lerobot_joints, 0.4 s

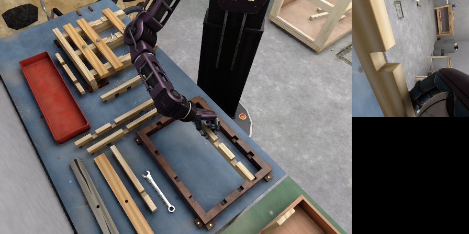R joints 47 30 -60 79 101 -67 -124, 494 -16 137, 39 46 -79, -76 64 -1, 13, tips 13 26 105, 20 52 105, 6 52 105, -9 36 47, -18 35 43. Torso joints 762. Base. Camera 928 -34 875, -54 -12 -84, -23 97 1
{"j1.pos": 47.5, "j2.pos": 30.2, "j3.pos": -59.6, "j4.pos": 78.8, "j5.pos": 100.9, "j6.pos": -67.1, "j7.pos": -124.4, "grip.pos": 17, "thumb_x.pos": 13.0, "thumb_y.pos": 26.0, "thumb_z.pos": 104.5, "index_x.pos": 19.7, "index_y.pos": 52.2, "index_z.pos": 105.1, "middle_x.pos": 5.6, "middle_y.pos": 51.9, "middle_z.pos": 105.2, "ring_x.pos": -8.9, "ring_y.pos": 35.9, "ring_z.pos": 46.8, "little_x.pos": -18.3, "little_y.pos": 34.9, "little_z.pos": 43.0, "t1.pos": 761.8, "forward.pos": 0.0, "left.pos": 0.0, "turn_left.pos": 0.0}

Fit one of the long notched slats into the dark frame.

{"j1.pos": 44.5, "j2.pos": 28.2, "j3.pos": -59.7, "j4.pos": 72.5, "j5.pos": 99.6, "j6.pos": -65.6, "j7.pos": -131.4, "grip.pos": 1, "thumb_x.pos": 13.7, "thumb_y.pos": 39.0, "thumb_z.pos": 100.8, "index_x.pos": 18.7, "index_y.pos": 45.7, "index_z.pos": 103.2, "middle_x.pos": 4.9, "middle_y.pos": 45.8, "middle_z.pos": 103.0, "ring_x.pos": -9.0, "ring_y.pos": 36.1, "ring_z.pos": 46.4, "little_x.pos": -18.0, "little_y.pos": 34.9, "little_z.pos": 43.0, "t1.pos": 761.8, "forward.pos": 0.0, "left.pos": 0.0, "turn_left.pos": 0.0}
